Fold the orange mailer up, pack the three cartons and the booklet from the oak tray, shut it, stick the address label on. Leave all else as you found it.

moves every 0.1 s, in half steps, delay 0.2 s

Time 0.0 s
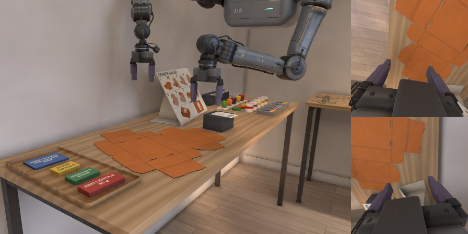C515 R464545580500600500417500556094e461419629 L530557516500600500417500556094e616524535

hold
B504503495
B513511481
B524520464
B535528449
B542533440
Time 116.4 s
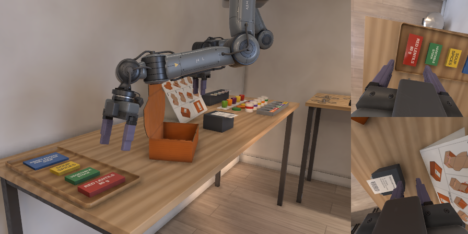C515 R532563600500600501425500566034e614495631 L457576441483596477419500559077e552508479

L482544488500504500500
L476558483498504501500
L474564481498504501500
L477562482500504500500
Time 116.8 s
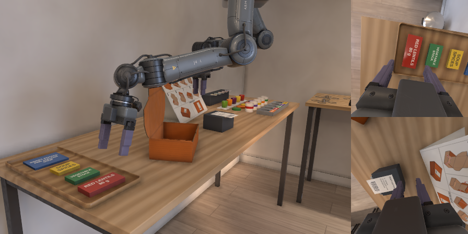C515 R532563600500600501425499566034e614495631 L454582440483596477421500561077e546507478

L480554485500504500500
L487544489
L493538490
L494532492
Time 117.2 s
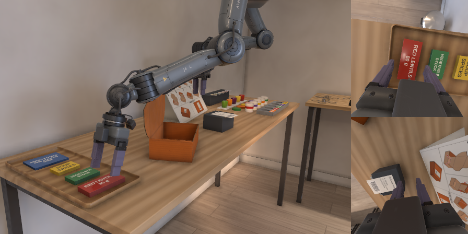C515 R532563600500600501425499566034e614495631 L449596436482596477422500563077e537506475

L494524495
L498512497
hold
hold
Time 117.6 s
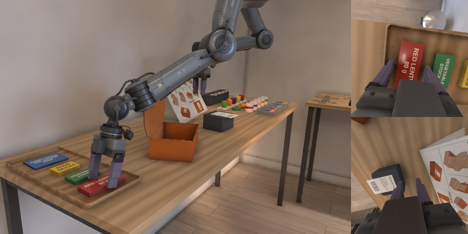C515 R532563600500600501425499566034e614495631 L448602435482596477422500563077e532505475

L500500500500500500474
hold
hold
hold
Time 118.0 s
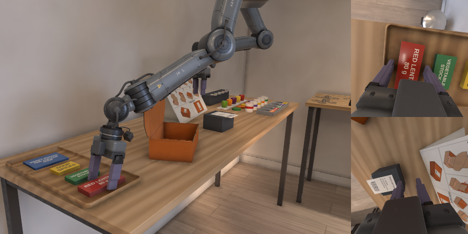C515 R532563600500600501425500566034e614495631 L448602434482596477422500563072e532505474

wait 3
L500500500500500500495
L500496500
L500476500
L500454500
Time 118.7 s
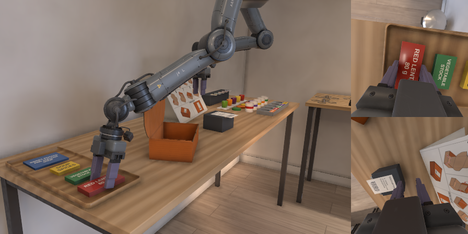C515 R532563600500600501425500566034e614495631 L448601434482596477422500563055e532505474

L500444500
L501448502
L500468503
L500488500
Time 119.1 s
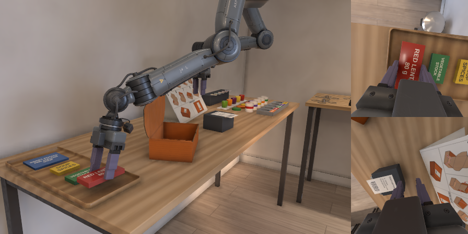C515 R532563600500600501425500566034e614495631 L448592434482596477422500563055e538506475

L499498498
hold
hold
hold
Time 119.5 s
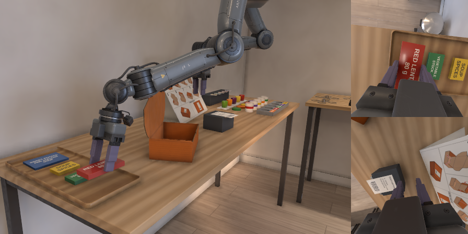C515 R532563600500600501425500566034e614495631 L448589435482596477422500563055e539506475

L506474505500508500500
L518452512500518500500
L546456526500524500500
L572470542500524500500
L587482554500526500500
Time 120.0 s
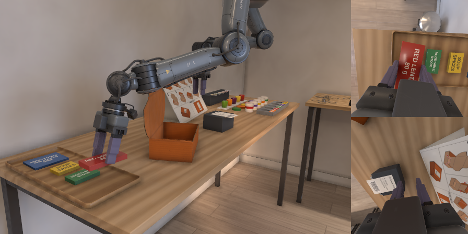C515 R532563600500600501425500566034e614495631 L452581437479596479430500571055e547507477

L590490554500526500500
L590494554500524500500e598486524
L590494554500524500500
L591494556502526499500
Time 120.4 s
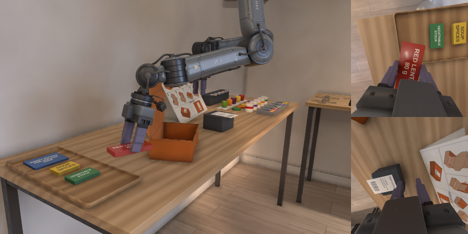C515 R532563600500600501425500566034e614495631 L474578451475595484447500585055e570506484

L589494560502526499500
L579496569500526500500
L567498580500528500500
L548500591500528500500
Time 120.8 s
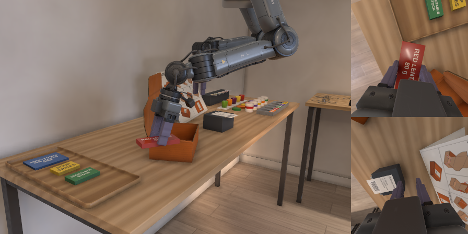C515 R532563600500600501425500566034e614495631 L491577463473596489462500593055e590499487

L533500599500526500500
L522502604500526500500
L518502608502524499500
L515502607502524499500
